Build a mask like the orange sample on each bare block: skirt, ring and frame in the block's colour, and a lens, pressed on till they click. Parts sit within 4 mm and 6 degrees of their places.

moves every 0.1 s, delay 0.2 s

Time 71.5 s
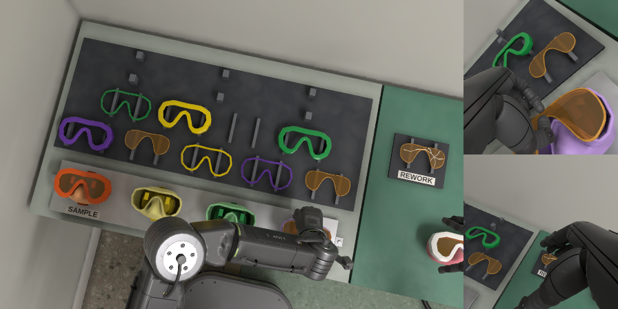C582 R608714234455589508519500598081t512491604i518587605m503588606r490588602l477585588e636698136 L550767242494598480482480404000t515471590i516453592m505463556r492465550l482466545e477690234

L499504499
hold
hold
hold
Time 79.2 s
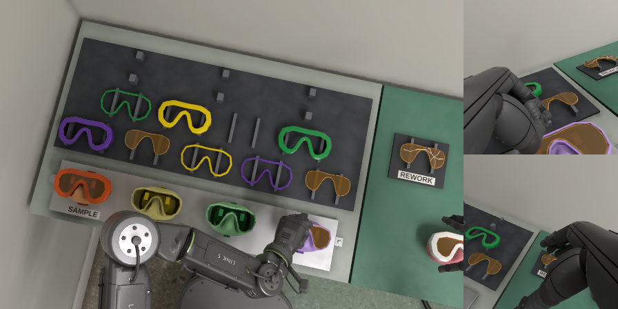C582 R608713234455589508519500598081t512491604i518587605m503588606r490588602l477585588e636698136 L549757241554584511480526406000t518463567i514459604m505463562r492466555l481467551e456698238

hold
hold
hold
hold
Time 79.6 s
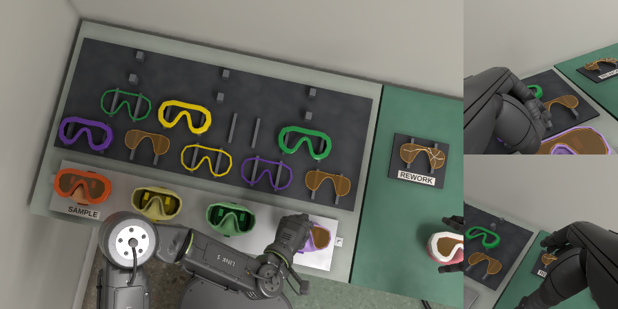C582 R608714234455589508519500598081t512491604i518587605m503588606r490588602l477585588e636698136 L550756241554584511479526406000t518463567i514459604m505463562r492466555l481467551e456697237

L499500499
hold
L499500499
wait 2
Lt500500502i500498501
L499500499t499501514i499486503
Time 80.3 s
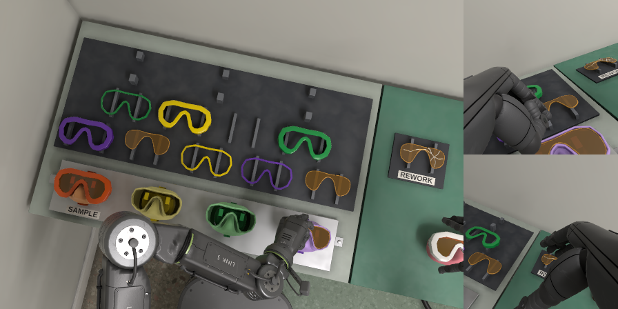C582 R608713234455589508519500598081t512491604i518587605m503588606r490588602l477585588e636698136 L550756241554584511479526406000t518463567i514459604m505463562r492466555l481467551e456697238

Lt497516532i498469503
Lt495539534i498459499l501500499
Lt496543522i499463496
hold
Lt499517499
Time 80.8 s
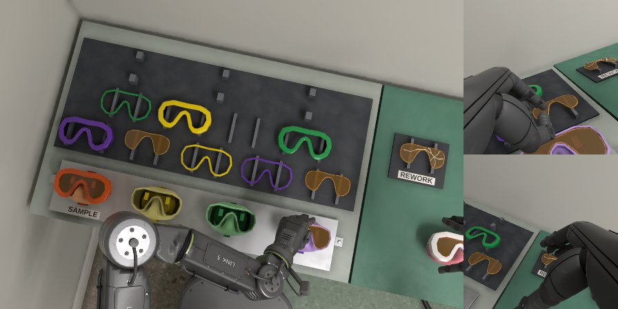C582 R608714234455589508519500598081t512491604i518587605m503588606r490588602l477585588e636698136 L550756241554584511479526406015t515475597i512433608m505463562r492466555l481467551e456697238

hold
Lt500504499
hold
hold
hold
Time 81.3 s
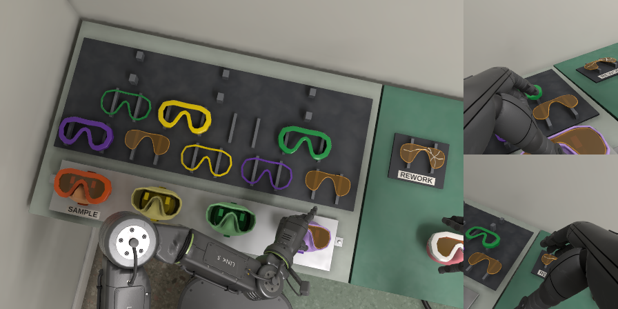C582 R608714234455589508519500598081t512491604i518587605m503588606r490588602l477585588e636698136 L550756241554584511479526406059t513510603i512414605m505463562r492466555l482467550e456697238

L504498508499500504500t500492500i500505500
L510498518498499509500t500488497i500511493
L517502529497498514500t500484490i500511491e525481497
L521507536496498518500t500486487i501508488e535482495
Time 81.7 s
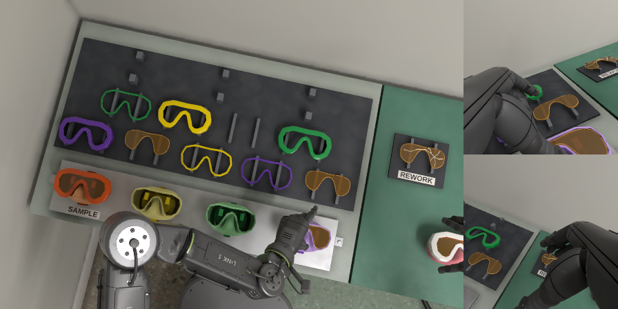C582 R608713234455589508519500598081t512491604i518587605m503588606r490588602l477585588e636698136 L550756242552585511479525405054t513506603i512417606m505463562r492466555l482467550e456696237

L522512539495498519500t500489490i501507490e540488494
L523515540495498520500t501489495i501510494e542502494
L523519540495498519500t501490498i501511497e543516494
L523523540496498519500t501489499i501509499e546531493
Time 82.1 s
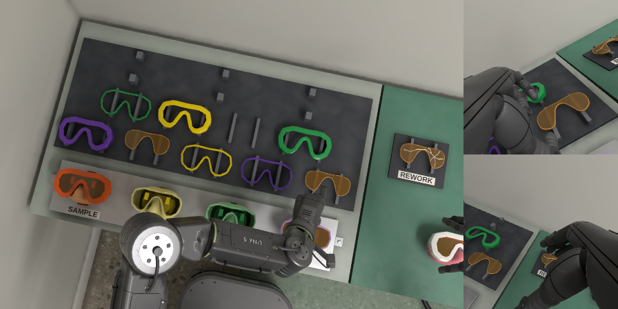C582 R608714234455589508519500598081t512491604i518587605m503588606r490588602l477585588e636698136 L556759253535593508477516404032t513490592i513429594m505463562r492466555l482467550e467691236

L522525538496498518500e547539490
Re500499501 L519526534497498517500t500496500i500505500e545545486
L513525523497498512500t500502499i501506498e535542486
L507523513499499507500t500505500i500502500e524537489
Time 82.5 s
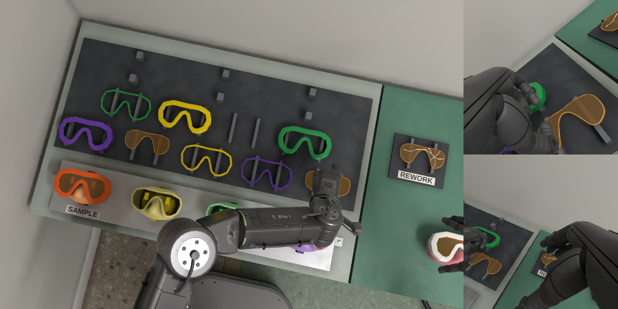C582 R608714234455589508519500598081t512491604i518587605m503588606r490588602l477585588e636698136 L565768269509600502477504403013t514478590i514441591m505463562r492466555l482467550e482699234

L501516505500499503500t500500501
Lt500493498i501507497m500500499r500500499
Lt500499500i500500501m500500501r500500501
L499500499t500498499i500502500m500500501r499500500
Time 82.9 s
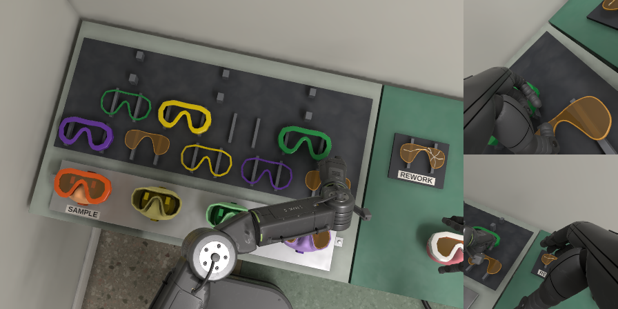C582 R608714234455589508519500598081t512491604i518587605m503588606r490588602l477585588e636698136 L568775274500600499478499402014t514480590i514444591m505463562r492466555l482467550e491711230

Lt500501501i499496502m500500501r500500501
L499501499t500500501
L499508499e501510497
L499515500e503519496
